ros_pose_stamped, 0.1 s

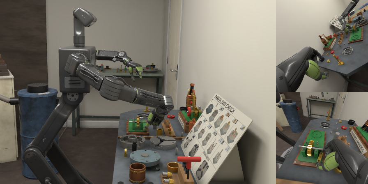R 403 -222 37, -49 10 -87, 20 98 0, 25, tips 15 18 125, 15 73 126, 6 44 75, -10 40 66, -22 39 60. L 366 333 206, 27 -31 -91, -61 68 -41, 35, tips 15 -13 125, 15 -81 126, 6 -43 74, -10 -40 66, -21 -39 60. Base. Camera 305 -1729 546, 3 98 -21, 100 -3 3
right_pose: {position: {x: 0.4030, y: -0.2217, z: 0.0370}, orientation: {x: -0.099, y: -0.961, z: -0.026, w: 0.255}}
right_gripper: {position: 0.0253}
right_thumb: {thumb_x: 0.0151, thumb_y: 0.0183, thumb_z: 0.1248}
right_index: {index_x: 0.0148, index_y: 0.0734, index_z: 0.1255}
right_middle: {middle_x: 0.0065, middle_y: 0.0436, middle_z: 0.0746}
right_ring: {ring_x: -0.0098, ring_y: 0.0400, ring_z: 0.0660}
right_little: {little_x: -0.0216, little_y: 0.0393, little_z: 0.0597}
left_pose: {position: {x: 0.3656, y: 0.3333, z: 0.2056}, orientation: {x: -0.351, y: 0.913, z: -0.197, w: 0.074}}
left_gripper: {position: 0.0347}
left_thumb: {thumb_x: 0.0147, thumb_y: -0.0127, thumb_z: 0.1248}
left_index: {index_x: 0.0151, index_y: -0.0813, index_z: 0.1257}
left_middle: {middle_x: 0.0063, middle_y: -0.0434, middle_z: 0.0743}
left_ring: {ring_x: -0.0098, ring_y: -0.0403, ring_z: 0.0660}
left_little: {little_x: -0.0215, little_y: -0.0393, little_z: 0.0597}
base: {forward: 0.0000, left: 0.0000, turn_left: 0.000}

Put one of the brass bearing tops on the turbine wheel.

right_pose: {position: {x: 0.4029, y: -0.2219, z: 0.0368}, orientation: {x: -0.099, y: -0.961, z: -0.026, w: 0.255}}
right_gripper: {position: 0.0091}
right_thumb: {thumb_x: 0.0151, thumb_y: 0.0272, thumb_z: 0.1228}
right_index: {index_x: 0.0158, index_y: 0.0655, index_z: 0.1235}
right_middle: {middle_x: 0.0065, middle_y: 0.0436, middle_z: 0.0716}
right_ring: {ring_x: -0.0098, ring_y: 0.0400, ring_z: 0.0630}
right_little: {little_x: -0.0206, little_y: 0.0393, little_z: 0.0567}
left_pose: {position: {x: 0.3657, y: 0.3333, z: 0.2056}, orientation: {x: -0.351, y: 0.912, z: -0.197, w: 0.073}}
left_gripper: {position: 0.0343}
left_thumb: {thumb_x: 0.0147, thumb_y: -0.0125, thumb_z: 0.1248}
left_index: {index_x: 0.0150, index_y: -0.0811, index_z: 0.1257}
left_middle: {middle_x: 0.0063, middle_y: -0.0434, middle_z: 0.0744}
left_ring: {ring_x: -0.0098, ring_y: -0.0404, ring_z: 0.0661}
left_little: {little_x: -0.0213, little_y: -0.0393, little_z: 0.0597}
base: {forward: 0.0002, left: 0.0002, turn_left: 0.000}
